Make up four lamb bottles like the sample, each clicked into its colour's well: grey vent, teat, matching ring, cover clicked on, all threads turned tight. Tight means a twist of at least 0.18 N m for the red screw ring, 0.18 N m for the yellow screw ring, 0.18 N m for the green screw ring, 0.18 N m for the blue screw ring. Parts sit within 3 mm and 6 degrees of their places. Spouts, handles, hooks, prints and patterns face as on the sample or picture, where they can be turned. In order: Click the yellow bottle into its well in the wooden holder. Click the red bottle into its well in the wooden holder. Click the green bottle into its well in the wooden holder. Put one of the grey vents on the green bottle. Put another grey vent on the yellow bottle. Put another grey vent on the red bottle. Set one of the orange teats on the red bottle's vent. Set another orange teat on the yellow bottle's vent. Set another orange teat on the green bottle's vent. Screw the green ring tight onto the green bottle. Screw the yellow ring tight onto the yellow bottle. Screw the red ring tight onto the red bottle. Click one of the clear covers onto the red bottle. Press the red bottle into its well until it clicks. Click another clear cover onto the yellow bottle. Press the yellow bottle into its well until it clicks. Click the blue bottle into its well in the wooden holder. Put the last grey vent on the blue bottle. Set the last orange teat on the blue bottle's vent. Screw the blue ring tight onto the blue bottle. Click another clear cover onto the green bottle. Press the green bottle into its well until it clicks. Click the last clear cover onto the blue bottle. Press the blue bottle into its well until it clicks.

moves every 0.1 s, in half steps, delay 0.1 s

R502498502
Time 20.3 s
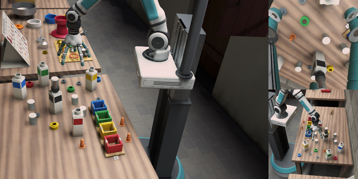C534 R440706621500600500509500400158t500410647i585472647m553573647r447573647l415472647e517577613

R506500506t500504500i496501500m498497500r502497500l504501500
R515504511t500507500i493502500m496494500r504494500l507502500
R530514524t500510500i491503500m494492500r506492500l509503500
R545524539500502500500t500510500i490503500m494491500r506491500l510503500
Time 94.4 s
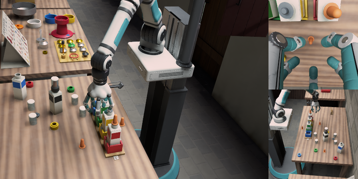C534 R486712515500600500443500418056t500464647i535489646m522529646r479529647l466489646e524584584

R498506502500494500500t500503500i498500500m498498500r502497500l502501500
R490518500500488500500t500505500i496501500m497496500r502496500l504501500
R480540500500480500500t500504500
R472560499498470500500t500501500i499500500m499499500l501500500
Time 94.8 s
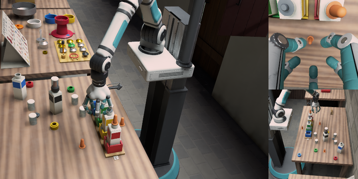C534 R484716515500600501451500413049t500468647i532490646m519527647r481526647l469490646e522587582

R464574496498462500500t500506498i492503498m495493497r506492497l508503497
R458582494500458500500t500501500i499501500m500499500r501500500l501501500
R458586496500456502500
R460586497498456502500t500497501i502499501
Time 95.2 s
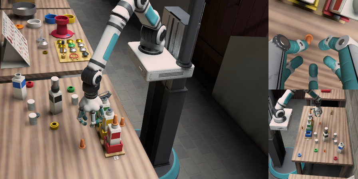C534 R474737513500600500484500401044t500470646i529491646m518524646r483525646l471491646e513598573

R466580496498460502500
R472572497500464502500
R484552501500474500500m500501500r499500500
R496532501500484500500
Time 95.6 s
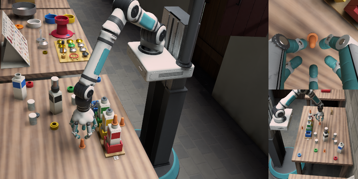C534 R468751512501600500508500400047t500468647i530490646m519525646r482525647l471491646e506610567

R500512502
hold
hold
hold
R502506502t500502500i499500500m499499500r501499500l501500500
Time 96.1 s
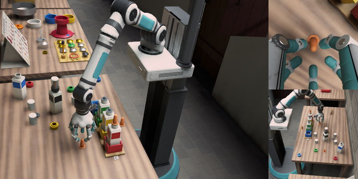C534 R468753512500600500510500400047t500468647i530490646m519526646r481525647l471491646e505611566

R502516502t500505500i496501500m497496500r503496500l504501500
R502528500
R502538500t500505500i496502500m497496500r503496500l504501500
R502544502t500505500i496502500m497496500r503496500l504501500
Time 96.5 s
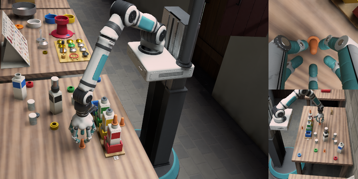C534 R468758512500600501510501400039t500473647i527491646m516523646r484522647l474492646e504615564

R502542502498498502500t500505500i496502500m497496500r503496500l504501500
R502532502t500505500i496501500m497496500r503496500l504501500
R502520502t500505500i496501500m497496500r503496500l504501500
R502508502t500505500i496501500m497496500r503496500l504501500
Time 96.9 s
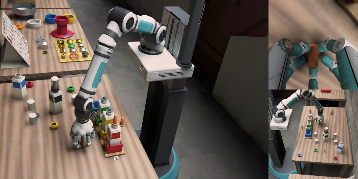C534 R468766512500600500511500401028t500479647i523493646m513518647r487518647l478493646e502621561

Rt500505500i496501500m497496500r503496500l504501500
Rt500505500i496501500m497496500r503496500l504502500
Rt500505500i495501500m497496500r503496500l504502500
Rt500500499i495502500m500499500r501499500l505502500
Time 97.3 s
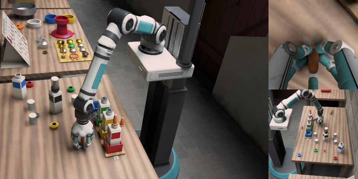C534 R469767512500600500511500401018t500484647i518494647m511514647r489514647l482494647e502621561

Rt500500499i495502500m500500499l505501500
Ri495502500r500500499l503501500
R502488502t500505498i497501498m496495497r504495497l503501498
R502472502i496501496m495494497r505493496l504501496
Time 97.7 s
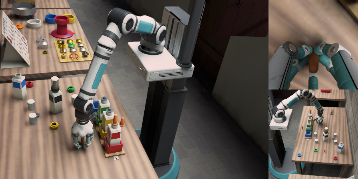C534 R469766512500600500511500401018t500484647i515495648m511514647r490514647l484495647e503620562

R501444504500502500500l505501497
R505420507500504500500i496501497r504494497
R516400513500510500500
R528390523500516498500i497501499
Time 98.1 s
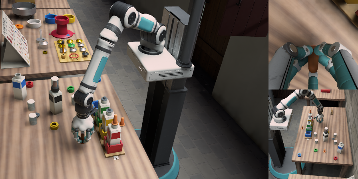C534 R470750513499600499507499400016t500485646i515495646m510513647r490513647l485495647e507608567

R543390534500526498500
R553400542500534500500
R562414550500540500500
R567426555500544498500
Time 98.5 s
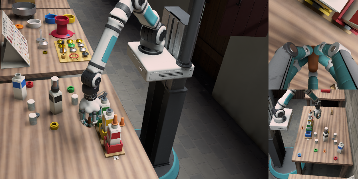C534 R479730520499600499487499401015t500485646i515495646m510513647r490512647l485495647e518589580

R567434555502544498500
R566438553502542498500
R557452545500536498500
R544470536500528498500
